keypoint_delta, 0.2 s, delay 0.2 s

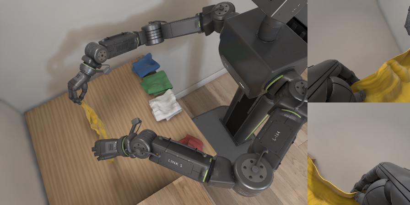R -353 698 407, -15 87 -48, -66 -45 -60, 0, tips 11 44 100, 18 46 105, 2 46 105, -10 40 102, -24 41 92. L -245 711 224, -44 88 19, 89 42 17, 0, tips 14 -40 101, 17 -48 105, 4 -47 104, -10 -44 103, -24 -46 92. Base. Camera 1802, -8 87 48, 100 9 0

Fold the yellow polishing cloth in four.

R495506496500503505493499501t506523484i498480490m502489494r500500500 L497496498492499492493498490t501490495i500509496m500503499r500500500 B500500500
